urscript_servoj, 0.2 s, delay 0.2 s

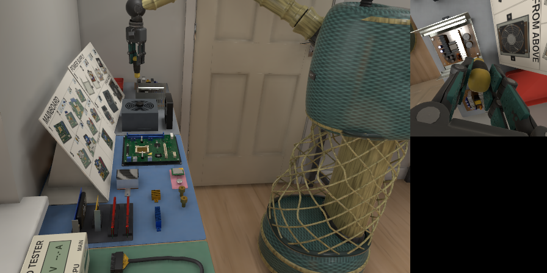R joints 122 23 32 68 -43 -68 -42, 938 -285 206, 0 0 -100, 87 -49 0, 28. Torso joints 579. Base. Camera 808 1332 638, -12 -88 -45, -99 10 7
servoj([2.1216, 0.4076, 0.5672, 1.1782, -0.7540, -1.1862, -0.7248])
rq_move(192)
set_torso([0.579])
set_base([0.000, 0.000, 0.0000])

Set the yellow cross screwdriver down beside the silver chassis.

servoj([2.1842, 0.3433, 0.4548, 1.1566, -0.6196, -1.1959, -0.0768])
rq_move(255)
set_base([0.000, 0.000, 0.0005])
